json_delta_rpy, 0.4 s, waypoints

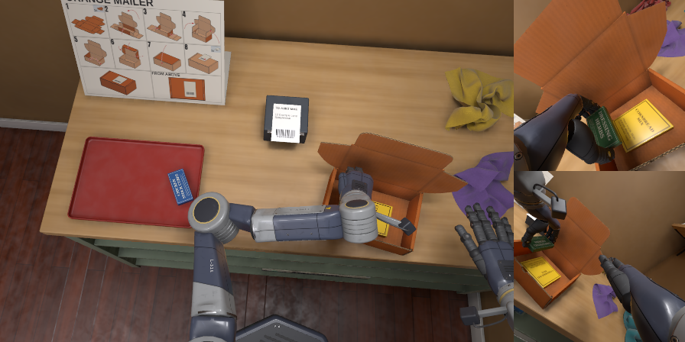R 481 -204 1067, 25 9 -97, 91 32 26, 28, tips 55 104 75, 27 143 97, 5 150 106, -18 144 97, -40 123 85. L 542 48 981, -1 0 -100, -100 -8 1, 76, tips 15 -5 125, 21 -97 127, 4 -94 126, -13 -94 122, -27 -92 108. Base. Camera 191 168 1941, 32 12 -94, 37 -93 1

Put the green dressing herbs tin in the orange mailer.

{"right": {"position": {"x": -0.1, "y": -0.8, "z": -0.3}, "thumb": {"thumb_x": -0.6, "thumb_y": -0.3, "thumb_z": 0.3}, "index": {"index_x": 0.3, "index_y": 0.1, "index_z": 0.1}, "middle": {"middle_x": 0.0, "middle_y": 3.1, "middle_z": -4.1}, "ring": {"ring_x": 0.0, "ring_y": 0.0, "ring_z": 0.4}, "little": {"little_x": 0.0, "little_y": 0.3, "little_z": -0.5}}, "left": {"position": {"x": 8.3, "y": -59.3, "z": -28.1}, "rotation": {"roll": -0.2, "pitch": -0.2, "yaw": -0.1}, "grip": 0.64, "thumb": {"thumb_x": -0.3, "thumb_y": -21.9, "thumb_z": -1.0}, "index": {"index_x": -0.1, "index_y": 4.5, "index_z": 1.1}, "middle": {"middle_x": 0.2, "middle_y": 9.5, "middle_z": -0.3}, "ring": {"ring_x": 0.1, "ring_y": 4.1, "ring_z": 0.2}, "little": {"little_x": -0.5, "little_y": -2.4, "little_z": -0.9}}}
